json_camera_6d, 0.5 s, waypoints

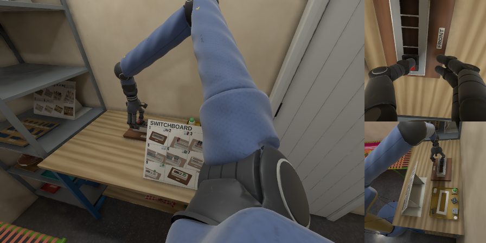R -291 11 922, 0 79 61, -24 60 -77, 49, tips 0 -36 175, 15 35 178, -15 36 178. Head -58 36. Camera 649, 0 -81 -59
{"arm": {"position": [-0.291, 0.011, 0.922], "rotation": [0.970, 0.149, -0.190, -0.242, 0.596, -0.765], "gripper": 0.049, "thumb": [0.000, -0.036, 0.175], "index": [0.015, 0.035, 0.178], "middle": [-0.015, 0.036, 0.178]}, "head": [-1.004, 0.625]}

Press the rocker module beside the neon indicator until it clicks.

{"arm": {"position": [-0.276, -0.017, 0.898], "rotation": [0.985, 0.107, -0.135, -0.172, 0.576, -0.799], "gripper": 0.049, "thumb": [0.000, -0.037, 0.177], "index": [0.015, 0.035, 0.178], "middle": [-0.015, 0.035, 0.178]}, "head": [-1.002, 0.625]}
